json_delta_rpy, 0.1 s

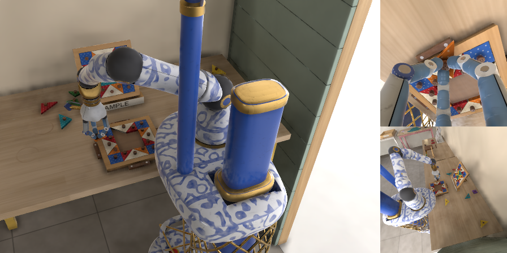R 291 355 71, -2 1 -100, 50 -87 -2, 8, tips 0 -10 146, 12 7 146, -10 5 146. Base. Camera -840 502 1107, 68 -31 -67, -39 -92 4

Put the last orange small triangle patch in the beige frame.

{"arm": {"position": {"x": 10.2, "y": -22.0, "z": -2.0}, "rotation": {"roll": 0.2, "pitch": 0.0, "yaw": -5.1}, "grip": 0.00, "thumb": {"thumb_x": 0.0, "thumb_y": -0.9, "thumb_z": 0.4}}}
